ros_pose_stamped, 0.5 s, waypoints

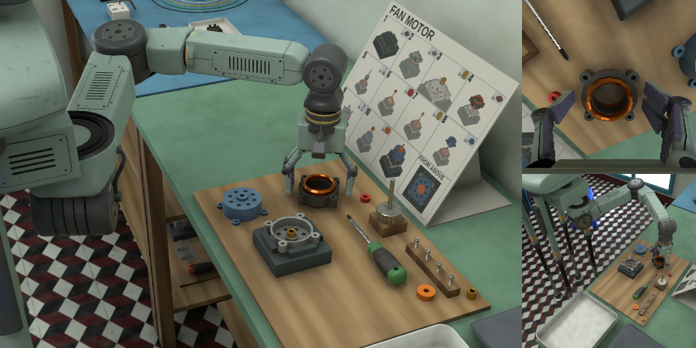R 683 124 38, 0 0 -100, -86 52 0, 98. Base. Camera 122 -944 864, 32 77 -55, 92 -38 0
pose: {position: {x: 0.6831, y: 0.1235, z: 0.0382}, orientation: {x: 0.492, y: -0.871, z: 0.000, w: 0.001}}
gripper: {position: 0.0976}
base: {forward: 0.0000, left: 0.0000, turn_left: 0.000}

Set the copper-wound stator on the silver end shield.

pose: {position: {x: 0.6831, y: 0.1235, z: 0.0386}, orientation: {x: 0.492, y: -0.871, z: -0.001, w: 0.001}}
gripper: {position: 0.0656}
base: {forward: 0.0001, left: 0.0000, turn_left: 0.000}
